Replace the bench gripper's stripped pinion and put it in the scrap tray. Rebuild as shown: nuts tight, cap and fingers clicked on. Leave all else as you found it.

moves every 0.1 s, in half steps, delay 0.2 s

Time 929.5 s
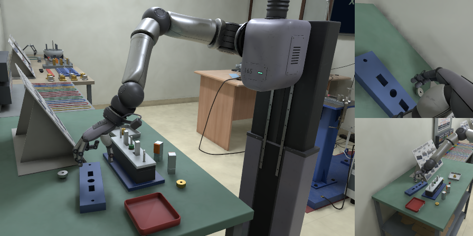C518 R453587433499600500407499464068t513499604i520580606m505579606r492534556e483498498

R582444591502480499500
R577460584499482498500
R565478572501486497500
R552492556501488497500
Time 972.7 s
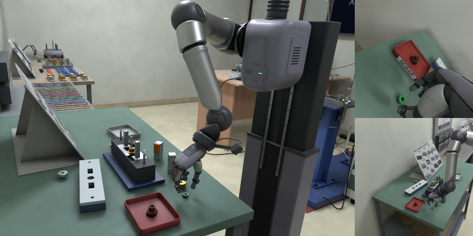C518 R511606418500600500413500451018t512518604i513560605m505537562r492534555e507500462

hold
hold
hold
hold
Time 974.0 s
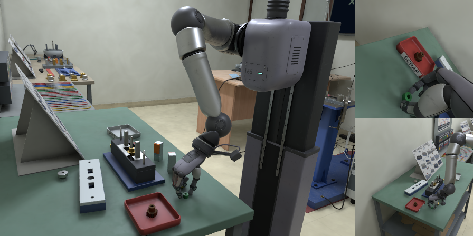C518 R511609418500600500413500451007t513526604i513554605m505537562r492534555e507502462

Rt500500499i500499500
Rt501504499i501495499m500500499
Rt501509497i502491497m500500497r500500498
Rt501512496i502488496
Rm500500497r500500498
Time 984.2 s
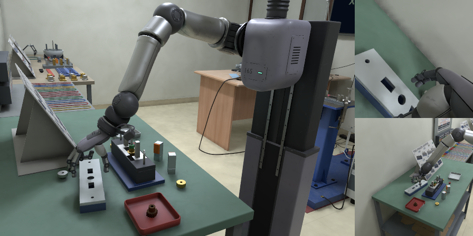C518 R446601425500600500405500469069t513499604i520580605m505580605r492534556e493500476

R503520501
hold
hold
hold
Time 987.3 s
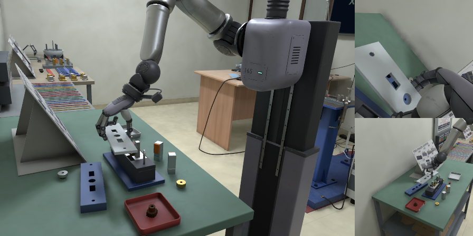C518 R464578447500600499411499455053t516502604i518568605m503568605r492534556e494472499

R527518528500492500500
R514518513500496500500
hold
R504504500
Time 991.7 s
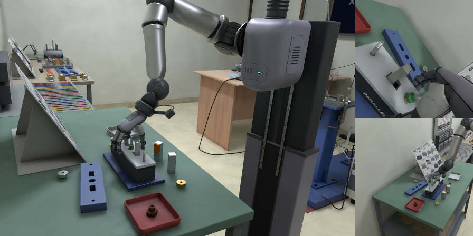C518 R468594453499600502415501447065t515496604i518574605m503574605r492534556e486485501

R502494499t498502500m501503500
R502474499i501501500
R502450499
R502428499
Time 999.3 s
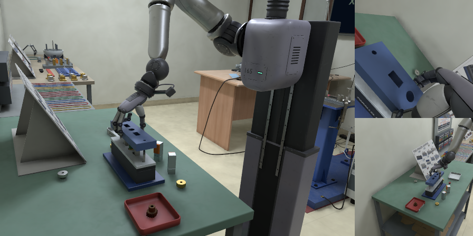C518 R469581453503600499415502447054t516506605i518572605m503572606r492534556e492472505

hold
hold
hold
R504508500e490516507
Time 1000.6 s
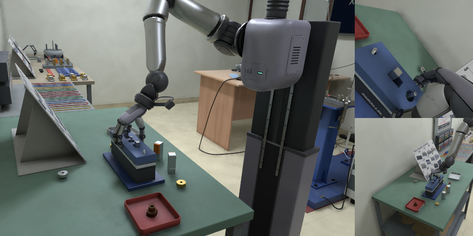C518 R469590453503600499415502447054t516506605i518572605m503572605r492534556e487482505

hold
R503500501t500513499i500499500m500499500
R503498501t500501500i500500501m500499500
Rt500498500i500501500m500501500
R502498499t500497500i500501500m500502500
Rt500496500i500503500m500503500
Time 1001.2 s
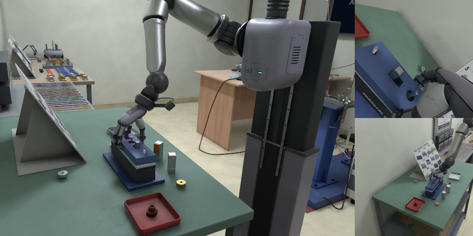C518 R469590454503600499415502447057t516505605i518575606m503574606r492534556e486482506

Rt499494500i500505500m500507500
Rt498496500i501505500m501505500
Rt497498500
R502496499i501501500m501501500
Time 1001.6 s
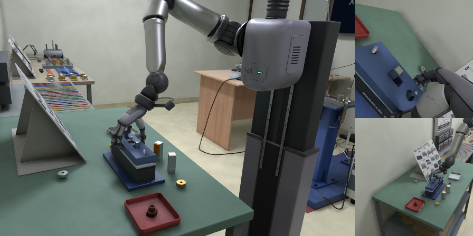C518 R469590454503600499415502447068t515499605i518579606m504580606r492534556e486482505

R502482499t498499500i501500500
R502466499m501500500
R504448498
R504440498
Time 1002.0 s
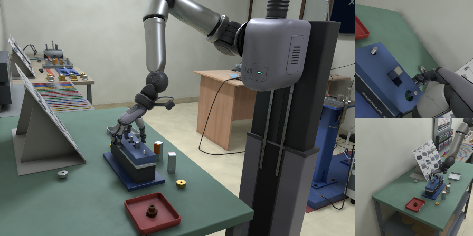C518 R469588454503600499415502447070t513498605i519580606m505581606r492534556e487480506

R502440499
R502450499
R502466499
R502480499
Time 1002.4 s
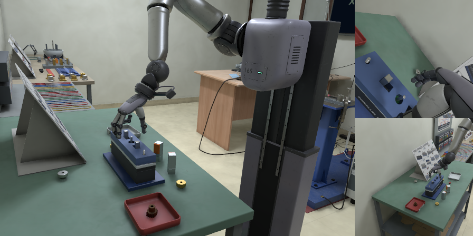C518 R469579453503600499415502447070t513498605i520580606m505580606r492534556e492472507

hold
hold
hold
hold
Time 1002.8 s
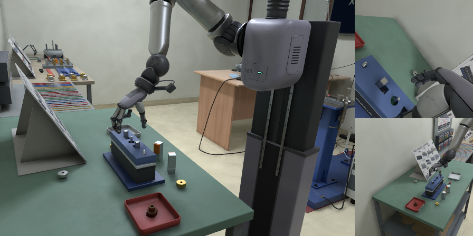C518 R469577454503600499415502447070t513498605i520580606m505580606r492534556e494470507

Ri500501500m500499500
Rt500498500i498503500m499489498
Rt500495499i496506499m499469486
Rt500493498i494507498m500460467
Rt500494498m500470462
Rt500496499i497503499m501487475
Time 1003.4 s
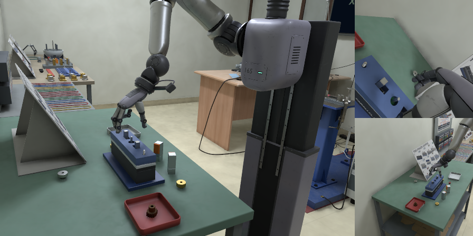C518 R469577453503600499415502447062t513494604i516586605m504550591r492534556e494470507

hold
Rm500499495
Rm500500496
hold
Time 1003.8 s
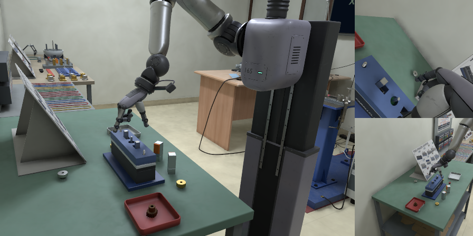C518 R469577453503600499415502447061t513489603i513589604m505537566r492534556e494470507

R514498492t500508501i500487501
R533496480500504500500t500512501i500484501
R560494463501510502500t500513501i500485501
R585496449501516502500t500512500i500487500
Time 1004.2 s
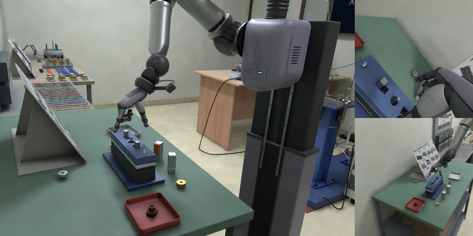C518 R470577453503600499415502447053t513494604i513581605m505537562r492534556e494470506

R603502436501518502500t500512500i500494500
R613510433501520502500t500510500i500495500
R614524432501520502500t500504500i500497500
R613540433501520502500t500503500
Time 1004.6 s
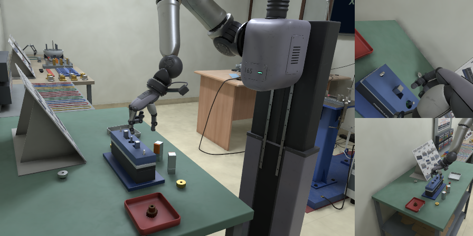C518 R484577444502600499410502456029t513511605i513567605m505537562r492534556e499469493

R604558438501518502500t500501500i500497500
R592576446501516502500t501512498i501487498m500500498r500500498
R573586456501512502500t500504500i500496500m501500500r499500500
R554590468501508502500t500499500i500503500m500500501r500500501
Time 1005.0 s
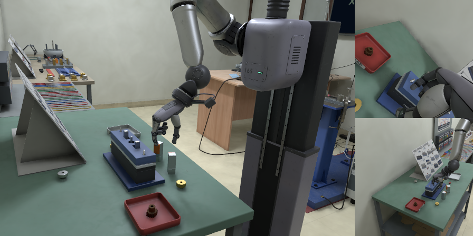C518 R501585434501600500406501465022t513515604i513561605m505537562r492534555e504476476

R535582481501506502500m500500501r500500501
R519572490
R509552496
hold
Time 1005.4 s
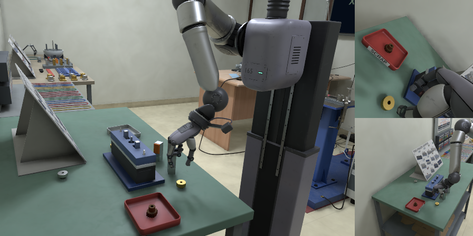C518 R507597430500600500405500469023t513515604i513563605m505537562r492534556e507489465

hold
hold
hold
R502500499
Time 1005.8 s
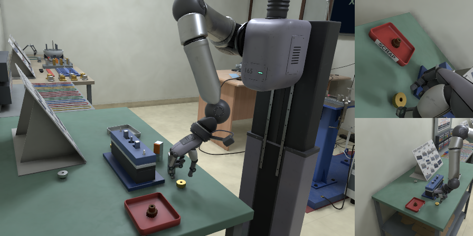C518 R508602430500600500405500469024t513514604i513564605m505537562r492534556e507492464

hold
R502506499
R501518502
R501530502
R501536502
R500532500
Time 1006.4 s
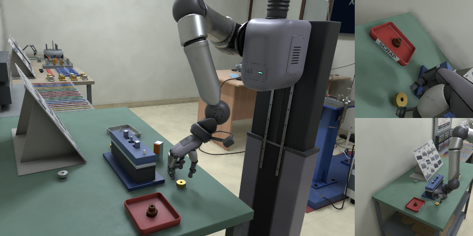C518 R508604430500600500405500469024t513514604i513564605m505537562r492534556e507494463

hold
hold
hold
hold
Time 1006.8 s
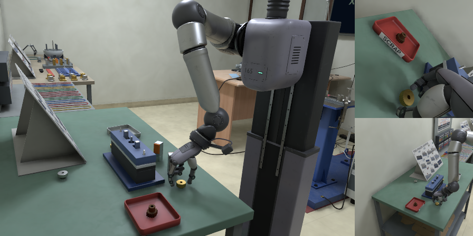C518 R508609430500600500405500469024t513514604i513564605m505537562r492534556e507498462

Rt500505500i500497500
Ri500496500
Rt500505500
Rt500504500i500496500
Rt500504500i500496500
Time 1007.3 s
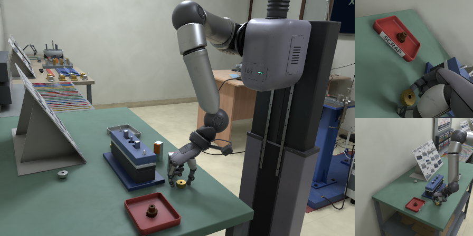C518 R508609430500600500405500469019t513518604i513561605m505537562r492534556e507498462

Rt500504500
Rt500504500i500496500
Rt500501500i499500500
Rt500505499i500495499m500500499r500500499
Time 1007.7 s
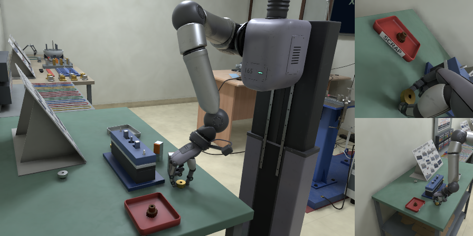C518 R508609430500600500405500469013t513522605i513558605m505537562r492534556e507498462

Rt501511497i501490497m500500497r500500497
R503496501t501514496i502486496
R501480502m500500497
R498458501500498500500t501514496m500500497r500500498
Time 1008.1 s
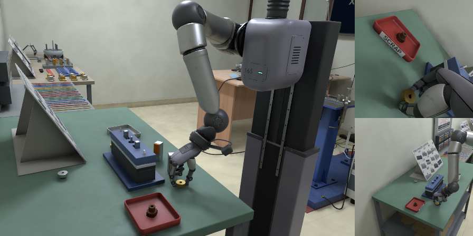C518 R508608430500600500405500469011t513523604i513557605m505537560r492534553e507498462

R487428501500488500500i502486496r500500498
R473406503500476500500m500500497r500500498e483410553
R450388504500458500500r500500498
R429384506499440498500
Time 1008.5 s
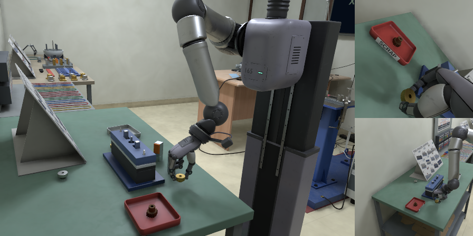C518 R505598430500600500407500463011t513523604i513557605m505537556r492534551e507490465

R413392509499426498500m500500498r500500498
R404408510500418500500
R409434511500420500500
R418458511501428502500m500501498r500501499
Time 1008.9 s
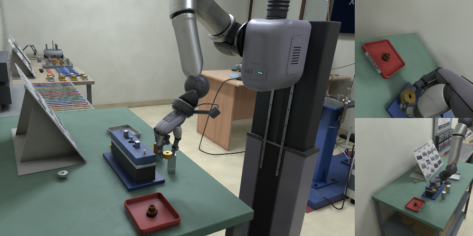C518 R492582431501600500428500430011t513523604i513557605m505537554r492534549e501474482

R439490509501448502500
R459510506501466502500
R480518504
Rr500501499
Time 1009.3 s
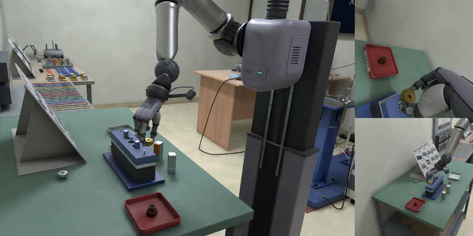C518 R482579432500600500450500414012t513523604i513557605m505538552r492535548e495473493

hold
R502500499
hold
hold
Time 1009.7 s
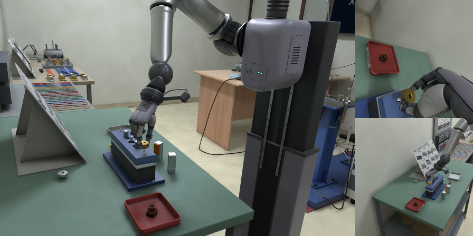C518 R481581432500600500452500412012t513523604i513557605m505538552r492536547e494475494

R504500498
R504502500
R504504500
R503508501
R502510499
R502512499
R502510499
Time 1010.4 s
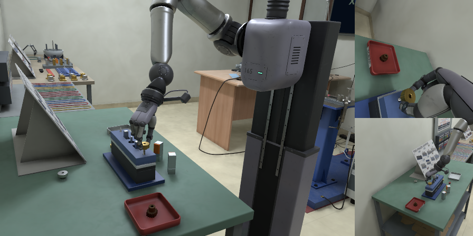C518 R481582432500600500452500412012t513523604i513557605m505538552r492536547e493476494

hold
hold
hold
hold
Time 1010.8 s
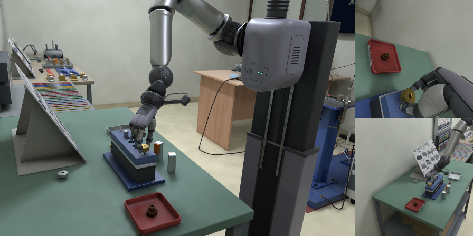C518 R481584432500600500452500412012t513523604i513557605m505538552r492536547e492477494

R502504499
R502510499
R502510499
hold
hold
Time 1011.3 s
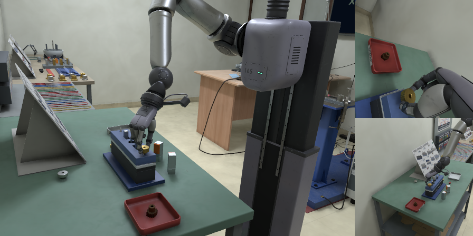C518 R481585432500600500452500412012t513523604i513557605m505538552r492536547e492478494

hold
R502500499500502500500t501515495i502485495r500501500
R502500499500504500500t501516495i502484495
R502500499500510500500
R502500499500522500500
R502500499500556500500e524492459
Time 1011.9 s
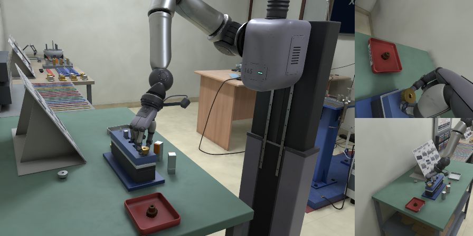C518 R481585432500600500451500413011t513523604i513556605m505538552r492536547e492478493

R502500499500594500500
R502500499500624500500
R502500499500640500500e560502407
R500500500500646500500
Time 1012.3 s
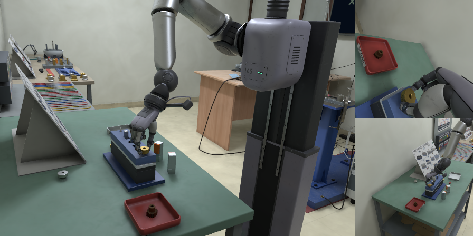C518 R481585432501600500421500439012t512523604i513556605m505538552r492537547e497477485

R500500500500648500500
R503500501502648499500
R503500501502648499500t504518495i502487496
R503500501502648499500
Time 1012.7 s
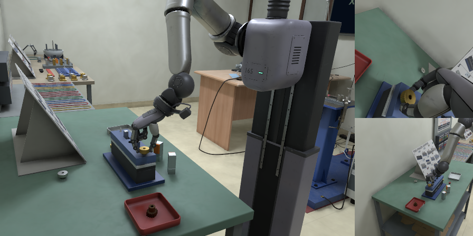C518 R481585432500600499400500503012t511522604i513555605m505538552r492537547e504480474

R503500501501646497500
R503500501501646497500
R502500499501646497500t505519495i501487496
R502500499502648499500
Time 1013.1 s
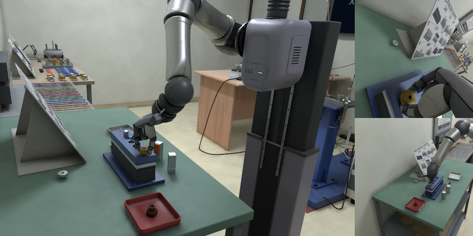C518 R481585432500600499440500580012t511522604i514555605m505538552r492537547e503491469

R502500499500648500500
R500500500500648500500
R501500502500646500500
R501500502499646498500e452556545
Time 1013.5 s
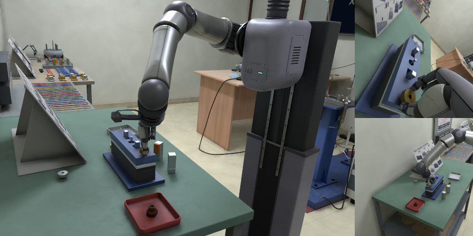C518 R481585432500600499515501599012t512523604i513556605m505538552r492537547e499502468

R501502502499646498500e439550567
R499502503499648498500e429544593
R499500503502648499500e431532608
R499500503502648499500e435518623
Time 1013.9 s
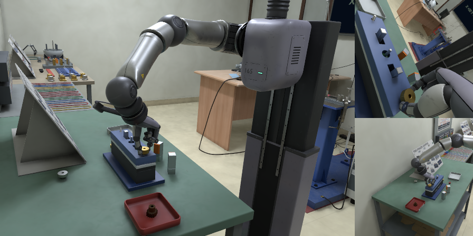C518 R482585432500600499574501567012t513523604i513556605m505538552r492537547e491510476

R501500502500648500500
R501500502499648498500e452496638
R501500502497648499500
R501500502497648499500
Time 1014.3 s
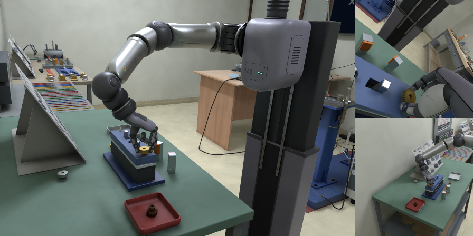C518 R481585432499600500600501494012t512523604i513556605m505538552r492537547e482511495

R501498502497640499500
R503498501497604499500t505516495i502484495
hold
hold
